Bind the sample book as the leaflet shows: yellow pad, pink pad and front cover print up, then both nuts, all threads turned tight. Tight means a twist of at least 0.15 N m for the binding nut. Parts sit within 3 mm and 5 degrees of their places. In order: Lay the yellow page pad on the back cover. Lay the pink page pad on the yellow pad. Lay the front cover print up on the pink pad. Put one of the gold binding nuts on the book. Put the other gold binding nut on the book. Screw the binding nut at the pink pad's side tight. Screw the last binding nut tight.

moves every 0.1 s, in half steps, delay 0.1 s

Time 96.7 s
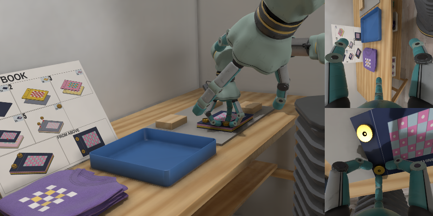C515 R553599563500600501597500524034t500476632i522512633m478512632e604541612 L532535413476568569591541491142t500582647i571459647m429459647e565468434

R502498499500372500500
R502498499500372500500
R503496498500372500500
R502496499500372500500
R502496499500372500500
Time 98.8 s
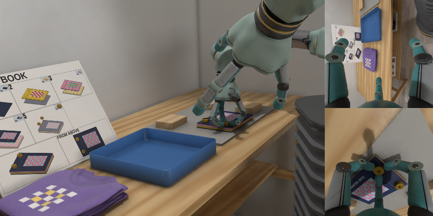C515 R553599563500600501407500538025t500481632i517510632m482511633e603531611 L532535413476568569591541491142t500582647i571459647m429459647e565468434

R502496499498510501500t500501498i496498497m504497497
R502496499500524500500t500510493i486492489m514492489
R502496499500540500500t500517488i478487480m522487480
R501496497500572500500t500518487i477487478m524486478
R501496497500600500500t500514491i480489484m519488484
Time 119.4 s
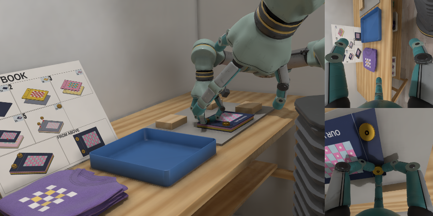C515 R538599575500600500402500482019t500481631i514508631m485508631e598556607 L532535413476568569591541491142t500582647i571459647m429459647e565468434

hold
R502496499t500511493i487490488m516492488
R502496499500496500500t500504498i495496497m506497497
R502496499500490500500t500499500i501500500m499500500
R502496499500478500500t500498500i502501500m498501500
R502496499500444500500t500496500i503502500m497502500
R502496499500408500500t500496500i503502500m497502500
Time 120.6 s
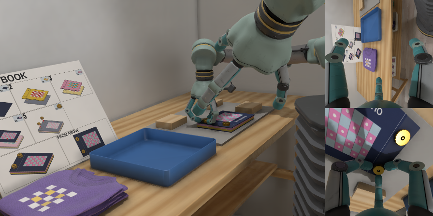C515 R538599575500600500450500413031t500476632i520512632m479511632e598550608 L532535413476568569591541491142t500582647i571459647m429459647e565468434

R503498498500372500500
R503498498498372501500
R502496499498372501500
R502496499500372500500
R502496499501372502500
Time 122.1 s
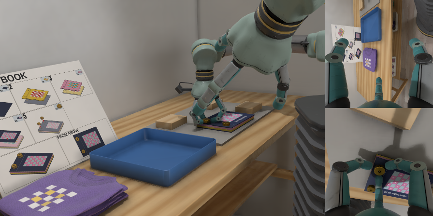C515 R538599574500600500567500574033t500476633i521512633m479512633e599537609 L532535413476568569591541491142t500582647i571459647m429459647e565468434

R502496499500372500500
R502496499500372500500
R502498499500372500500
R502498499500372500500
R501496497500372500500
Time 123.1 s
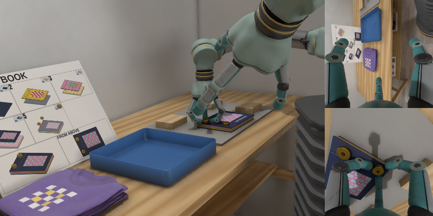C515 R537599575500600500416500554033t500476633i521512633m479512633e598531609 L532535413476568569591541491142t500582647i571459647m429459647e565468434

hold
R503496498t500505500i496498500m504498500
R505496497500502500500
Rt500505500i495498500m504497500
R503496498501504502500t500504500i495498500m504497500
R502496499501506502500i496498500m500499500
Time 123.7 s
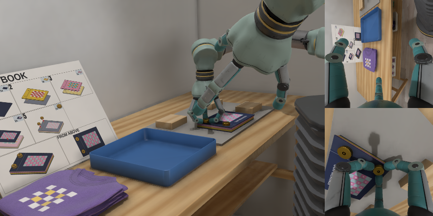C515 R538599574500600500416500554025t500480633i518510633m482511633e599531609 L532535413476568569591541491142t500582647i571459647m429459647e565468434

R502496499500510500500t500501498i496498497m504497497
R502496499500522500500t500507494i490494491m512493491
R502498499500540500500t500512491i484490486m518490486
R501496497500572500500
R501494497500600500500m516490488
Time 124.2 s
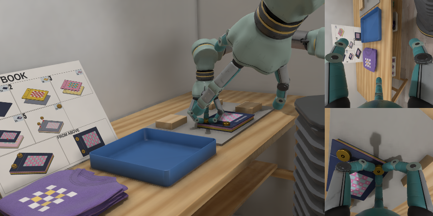C515 R538599575500600500423500564020t500482631i515508631m485509631e599531609 L532535413476568569591541491142t500582647i571459647m429459647e565468434

R501496497500618500500i483493489m515490489
R501496497500624500500i482493488m515489488
R502496499501626502500t500513491i480492486m517488486
R502496499501626502500t500514490i479491484m518487484
R503496498500626500500m519487483
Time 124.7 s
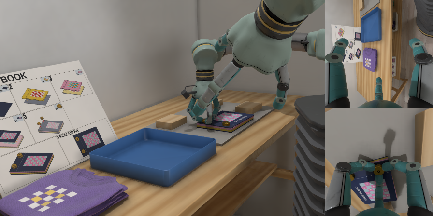C515 R538599575500600500497500600019t500482631i516507631m485510632e599534610 L532535413476568569591541491142t500582647i571459647m429459647e565468434

R503496498500626500500m518487484
R503496498500626500500
R502496499500626500500t500513491i480492485m517487485
R501496497500626500500
R502496499500626500500
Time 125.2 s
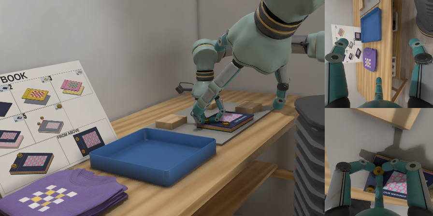C515 R538599575500600500580500560019t500482631i516507631m485510632e599538610 L532535413476568569591541491142t500582647i571459647m429459647e565468434

R502496496500624500500
R502496496500624500500
R502496496500626500500
R501496497500626500500
R502496499500626500500
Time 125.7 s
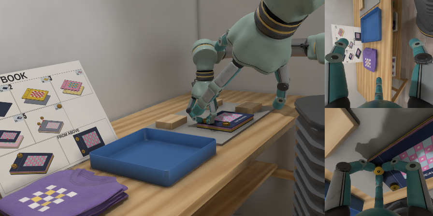C515 R538599574500600500595500470019t500482631i516507631m485510632e599542609 L532535413476568569591541491142t500582647i571459647m429459647e565468434

R502496499500626500500
R502496499500626500500i480493486m516487486
R502496499500626500500
R502496496500626500500
R502496496500626500500
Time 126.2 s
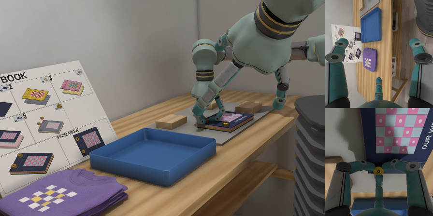C515 R538599575500600500530500405019t500482631i515508631m485509632e599547609 L532535413476568569591541491142t500582647i571459647m429459647e565468434

R502496496500626500500
R502496499500626500500
R502496499500626500500
R502496499500626500500m516486486
R503496498500624500500i481494487
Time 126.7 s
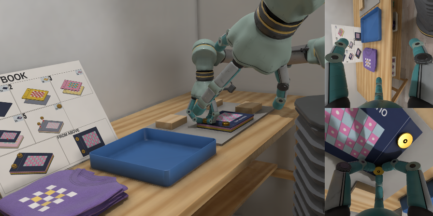C515 R538599575500600500440500420019t500482631i515508631m485509632e599552608 L532535413476568569591541491142t500582647i571459647m429459647e565468434

R503496498500618500500
R503496498500582500500
R502496499500542500500
Rt500511493i483494489m514487488
Rt500508495i487497492m510489491
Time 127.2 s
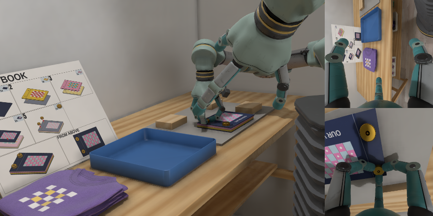C515 R538599575500600500402500482019t500482632i515508631m485509632e599556607 L532535413476568569591541491142t500582647i571459647m429459647e565468434

hold
Rt500506496i490497494m508492494
Rt500502499i497498498m504498498
R502496499500498500500t500499500i501499500m501501500
R503494498500492500500t500498500i502500500m499502500
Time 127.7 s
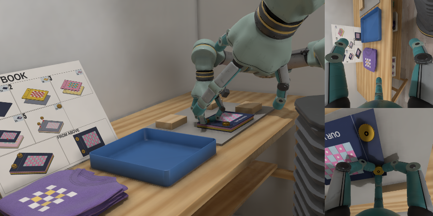C515 R538599575500600500402500482020t500482632i514509632m484508632e598556607 L532535413476568569591541491142t500582647i571459647m429459647e565468434

R503494498500478500500t500497500i503501500m498502500
R503496498501442502500t500496500i504502500m497502500
R501496497503406501500t500496500i505503500m496503500
R502496499503382501500
R501496497500374500500m498501500
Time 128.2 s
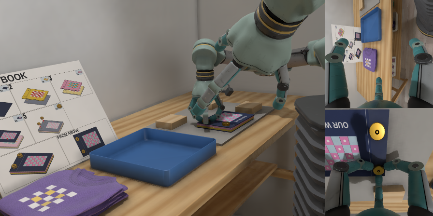C515 R538599575500600500411500454029t500477632i519511632m481511633e599554607 L532535413476568569591541491142t500582647i571459647m429459647e565468434

R502498499499372498500
R501498497500372500500t500499501
R502496499500372500500
R503496498500372500500
R502496499500372500500
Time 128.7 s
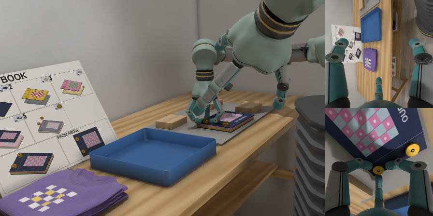C515 R538599574500600500487500401034t500475633i522512632m479512633e599548609 L532535413476568569591541491142t500582647i571459647m429459647e565468434

R502496499500372500500
R502496499500372500500
R503496498500372500500
R501498497501372502500
R501498497501372502500
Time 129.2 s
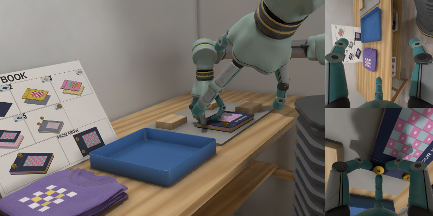C515 R538599575500600500575500434034t500475633i522512632m479512633e599543609 L532535413476568569591541491142t500582647i571459647m429459647e565468434

R502496499500372500500
R502496499500372500500
R502496499500372500500
R502498499500372500500
R503496498500372500500
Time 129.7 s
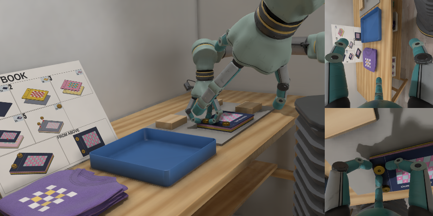C515 R538599575500600500597500525034t500475633i522512632m479512633e599539610 L532535413476568569591541491142t500582647i571459647m429459647e565468434

R502496499500372500500
R503496498500372500500
R501496497501372502500
R501496497501370502500
R501496497500370500500
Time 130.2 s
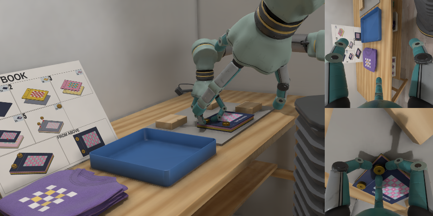C515 R538599575500600500534500594034t500475633i522512632m479512633e599535610 L532535413476568569591541491142t500582647i571459647m429459647e565468434

R502496499502372499500
R502498499502372499500
R502498499500372500500
R503498498500378500500
R502496499500414500500
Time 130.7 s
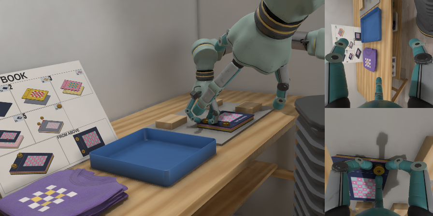C515 R538599575500600500441500581034t500475633i522512632m479512633e599532609 L532535413476568569591541491142t500582647i571459647m429459647e565468434

hold
R501496497
hold
hold
Rt500505500i497498501m504498500
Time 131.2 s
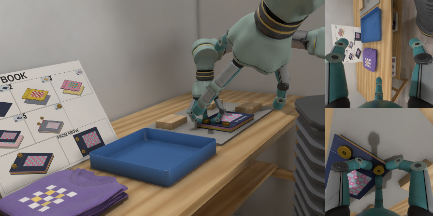C515 R538599574500600500415500553034t500475633i522512632m479512633e598531609 L532535413476568569591541491142t500582647i571459647m429459647e565468434

R502496499500502500500t500506500i492495501
Ri496498500m504497500
R502496499500504500500t500504500i495497500m504497500
R501498497500506500500t500503500i497498500m504497500
R501498497500510500500t500499499i499500499m501500499
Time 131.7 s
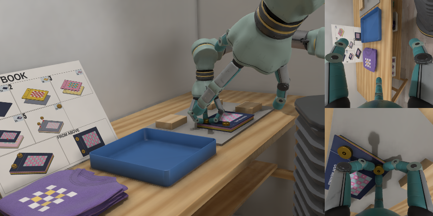C515 R538599575500600500416500554023t500481633i516509633m483510633e598531609 L532535413476568569591541491142t500582647i571459647m429459647e565468434

R501498497500522500500t500506495i490494492m510494492
R502498499500540500500t500513490i481490484m519489484
R502498499500572500500i482490486m518489486
R503496498500602500500t500511493i484492488m516491488
R503496498500620500500i485492489
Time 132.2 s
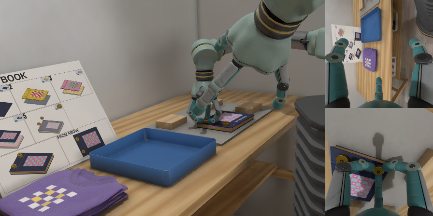C515 R538599575500600500431500572019t500482631i514508631m484509631e598532609 L532535413476568569591541491142t500582647i571459647m429459647e565468434

R503498498500628500500i484491488m517491488
R502498499501628502500t500513492i482490486m519490486
R501498497500630500500t500514490i481489484m521489483
R502498496500628500500t500515490i480488483m522489483
R502498496500628500500t500514490
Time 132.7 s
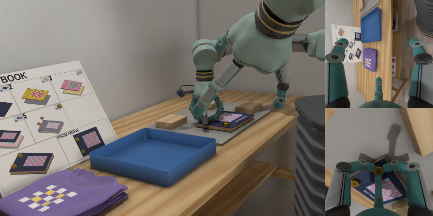C515 R538599575500600500527500596019t500482631i514509631m483508631e599535609 L532535413476568569591542491142t500582647i571459647m429459647e565468434

R502498496500628500500t500514491i481488484m521489483
R502498496500628500500e496512498
R502498496500628500500
R501498497500628500500t500513491i482488485m521490484
R501498497500630500500
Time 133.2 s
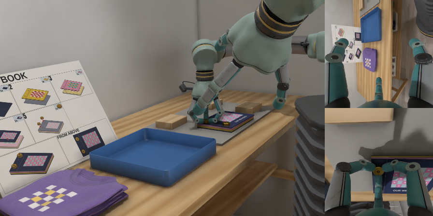C515 R538599575500600499595500531019t500482631i514509631m484508631e599538610 L532535413476568569591541491142t500582647i571459647m429459647e565468434

R501498497501630502500
R501498497502628499500
R499498496500628500500
R498498497500628500500
R499498498501628502500t500512492i483488486m520490485
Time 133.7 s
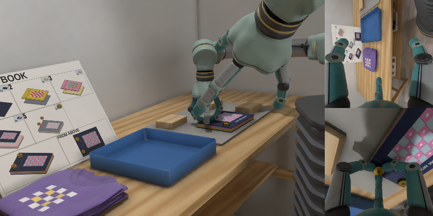C515 R538599575500600500579500439019t500482631i514509631m484509631e599542609 L532535413476568569591541491142t500582647i571459647m429459647e565468434

R499498498500628500500
R501498497500628500500
R501498497500630500500
R501498497500626500500
R502498499500614500500
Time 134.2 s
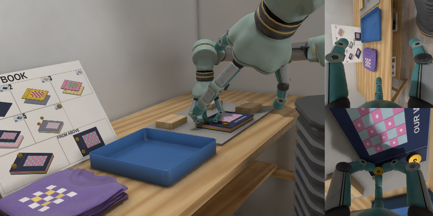C515 R538599574500600500493500400019t500482631i514508631m484509632e599547609 L532535413476568569591541491142t500582647i571459647m429459647e565468434

R502498499500598500500t500511493i484490488m518491487
R502498499500588500500t500510494i486491489m516492489
R502498499500578500500t500509495i487491490m515493490
R502498499500554500500m514492490
R502498499500528500500t500510493i484492488m515490488
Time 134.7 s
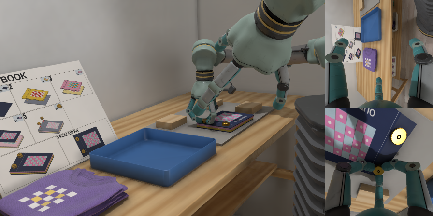C515 R538599574500600500430500429020t500482632i516507632m485510632e599551608 L532535413476568569591541491142t500582647i571459647m429459647e565468434

Rt500512492i481492486m516488486
Rt500513491i480492485m517487485
Rm517486485
R503498498500504500500i480493485
R503498498500524500500
R502498499500548500500
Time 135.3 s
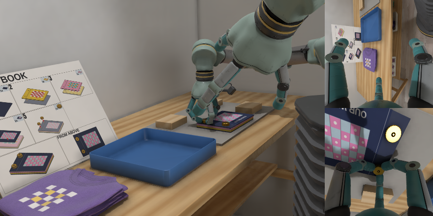C515 R538599574500600500424500435020t500482632i516506632m486511632e599552608 L532535413476568569591541491142t500582647i571459647m429459647e565468434

R502498499500566500500
R502498499500570500500i479494486m516485485
R504498499502550499500
hold
R503498501500508500500t500512492i479497486m514482485
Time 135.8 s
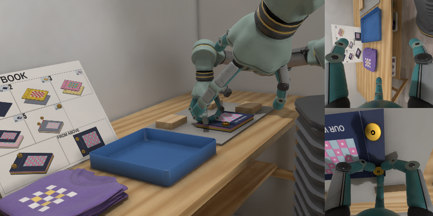C515 R538599574500600500404500471020t500482631i516504631m486512632e598555607 L532535413476568569591541491142t500582647i571459647m429459647e565468434

R502498499
hold
R502498499500504500500
R502498499500518500500i479498487m514482485
R502498499500536500500
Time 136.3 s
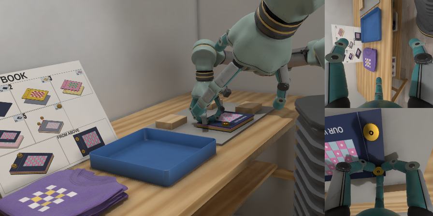C515 R538599574500600500403500474019t500482632i515507631m486511632e598555607 L532535413476568569591541491142t500582647i571459647m429459647e565468434

R502498499500548500500
R503498498500550500500
R503498498500536500500
R503498498500520500500
hold
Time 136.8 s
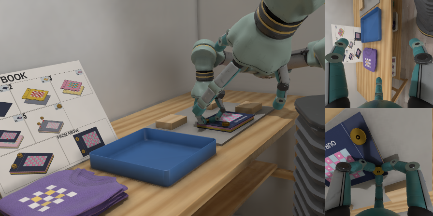C515 R538599574500600500400500503019t500482631i515507631m484510632e598557606 L532535413476568569591541491142t500582647i571459647m429459647e565468434

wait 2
R502496499500500500500t500506496i490497494m509492493
R502494499t500499500i499500500m501500500
R502492499500498500500t500498500i501501500m499501500
R503490498t500497500i502501500m497501500
R502480499t500497500i503502500m497501500
R502464499501502502500t500493500i508505500m493503500
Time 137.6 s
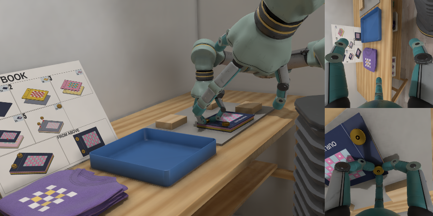C515 R538599574500600499400500504023t500480632i516508632m483511632e598556606 L532535413476568569591541491142t500582647i571459647m429459647e565468434

R502436499502502503500t500488503i515510505m486508505
R505414497506496506500t500484511i517511513m483509513
R513406491517478518500t500473514i522513513m477513513
R523410487530460531500t500471511i524514509m476514509
R529420486536448541500t500473504i525515503m475514503
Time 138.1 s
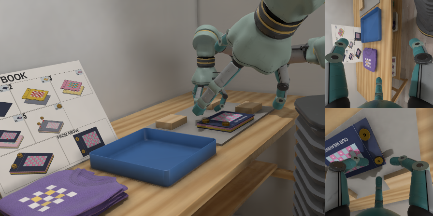C515 R538586574496600503400496500065t500461642i535520643m464521643e597548608 L532535413476568569591541491142t500582647i571459647m429459647e565468434

R531428485540444543500t500473501i525515501m475514501
R529438486536446541500t500478500i521513500m480512500
R524446486533452536500t500486500
R519456490527462530500t500492500
R516466492522470522500t500496499
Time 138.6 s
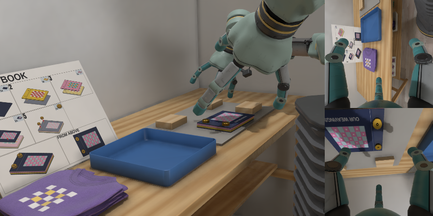C515 R543571572461590522414473458142t500421647i570541647m430541647e606541612 L533535413476568569591541491142t500582647i571459647m429459647e565468434

R511478495513482513500t500498499
hold
hold
hold
hold
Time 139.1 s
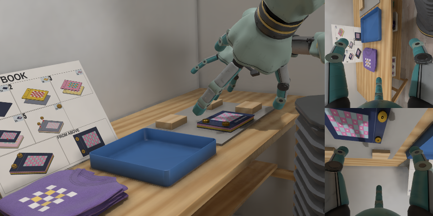C515 R545566571449583524423469444142t500418646i571541647m429541647e609539614 L532535413476568569591541491142t500582647i571459647m429459647e564468434

hold
hold
hold
hold
hold
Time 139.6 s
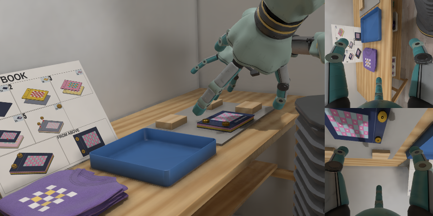C515 R544566571449583524423469444142t500418646i571541647m429541647e609539614 L532535413476568569591541491142t500582647i571459647m429459647e565468434

hold
